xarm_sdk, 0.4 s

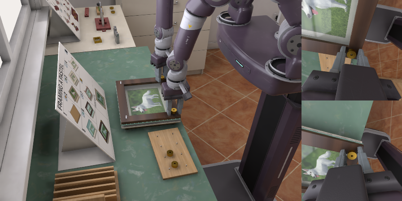R 333 -232 68, 0 -1 -100, -92 -40 0, 31. L 344 1 68, 0 0 -100, -100 2 0, 32. Base. Camera 620 822 792, -17 -77 -62, -98 21 1
right.set_servo_cartesian([333.3, -232.0, 67.6, -180.0, -0.3, -66.6])
right.set_gripper_position(276)
left.set_servo_cartesian([343.6, 0.9, 67.9, -180.0, -0.3, -91.3])
left.set_gripper_position(285)
base.move(0.0, 0.0, 0.0)

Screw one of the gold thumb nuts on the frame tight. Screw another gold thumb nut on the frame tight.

right.set_servo_cartesian([333.3, -232.5, 67.8, -179.9, -0.2, -13.5])
left.set_servo_cartesian([343.7, 0.8, 67.9, -180.2, -0.5, -37.6])
